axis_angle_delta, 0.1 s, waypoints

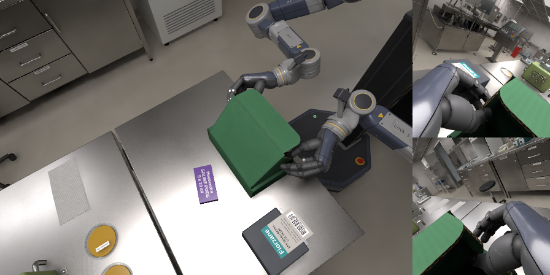R 575 -106 1018, 85 37 -37, 44 -89 14, 20, tips 15 29 125, 24 65 125, 6 65 125, -10 41 62, -22 39 57. L 577 111 1020, 85 -38 -36, -45 -88 -14, 1, tips 16 -39 124, 25 -57 126, 6 -53 125, -10 -43 57, -22 -41 52. Base. Camera 808 222 1617, -15 -43 -89, -85 51 -11

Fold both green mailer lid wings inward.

right position: -2.2 0.2 0.0; rotation: 0.24 0.91 0.33 0.5; gripper: 2.0; thumb: 0.0 0.0 0.0; index: 0.0 -0.1 0.0; middle: 0.0 0.1 0.0; ring: 0.0 0.0 0.2; little: 0.0 0.0 0.2
left position: 0.1 -0.1 -0.3; rotation: -0.16 0.87 -0.47 0.8; gripper: 0.0; thumb: -0.2 -0.6 -0.2; index: -0.2 0.7 -0.3; middle: 0.0 0.1 -0.1; ring: 0.0 0.0 0.0; little: 0.0 0.0 0.0
base: 0.0 0.0 0.0
